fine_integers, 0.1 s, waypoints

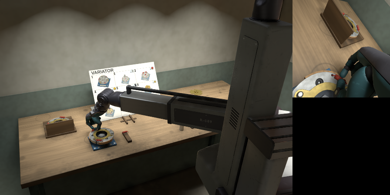R 539 599 898, -12 -7 -99, 76 64 -14, 0, tips 17 38 105, 20 55 103, 7 33 70, -8 29 64, -17 31 57. Base. Camera -611 586 1674, 87 -19 -46, -21 -98 2
53931,59943,89751,-12897,-27716,1810,0,1663,3750,10462,1960,5501,10339,691,3273,7048,-766,2864,6391,-1734,3082,5693,0,0,0

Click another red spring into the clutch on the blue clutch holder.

53912,59923,89332,-12896,-27762,1746,0,1752,3568,10470,2167,5733,10337,693,3268,7004,-776,2881,6332,-1683,3081,5670,-5,-36,1
